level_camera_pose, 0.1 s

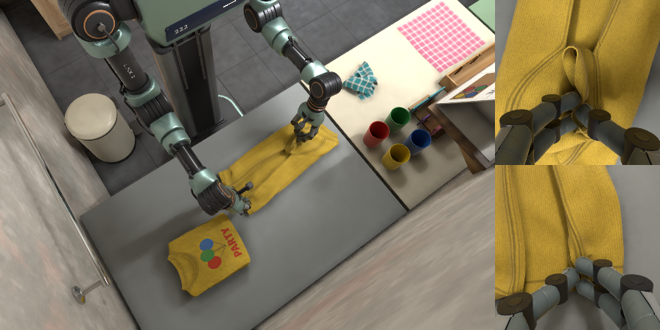R -7 1163 285, 30 93 20, 56 0 -83, 0, tips 0 -7 147, 12 6 148, -12 6 147. L 191 1155 514, -19 95 -24, -78 0 63, 0, tips 0 7 146, 12 -6 147, -12 -6 147. Base. Camera 1197, 1 94 33, 100 -1 0
R498791321530593520556500417000t500500500i500500500m500500500 L548789378481595476422500563000t500500500i500500500m500500500 B500500500

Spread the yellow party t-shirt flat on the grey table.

R498791322531593521556500417000t500508497i500492497m500495498 L547790379481595476421500562000t500489495i500509496m500508496
